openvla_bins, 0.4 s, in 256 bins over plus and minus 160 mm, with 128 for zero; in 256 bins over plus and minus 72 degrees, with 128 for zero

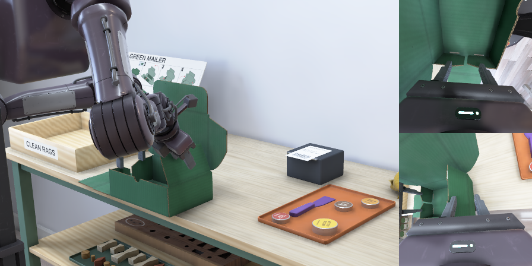R -39 62 1583, 30 54 78, 69 44 -57, 43. L -188 73 1787, 1 94 34, -70 24 -67, 66. Base. Camera 631, -4 -96 -27

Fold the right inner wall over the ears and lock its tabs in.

137 140 170 106 127 125 152 128 128 128 128 128 128 154 128 128 128
